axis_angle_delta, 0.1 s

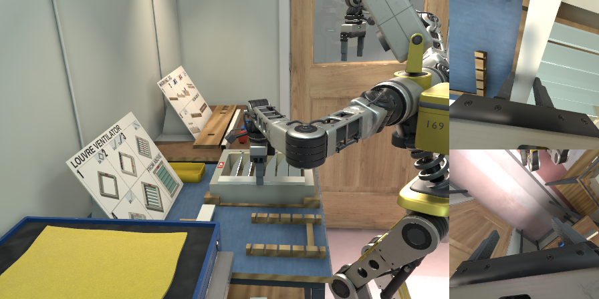R 381 -269 346, 0 0 -100, 0 100 0, 110. L 308 382 84, 0 0 -100, 59 -81 0, 38. Base. Camera -426 1225 609, 67 -65 -36, -71 -70 -6

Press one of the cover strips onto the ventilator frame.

right position: 0.0 -0.1 0.0
left position: 0.0 -0.1 0.3; rotation: 0.47 0.84 0.27 0.5; gripper: 2.8
base: 0.0 0.0 0.0
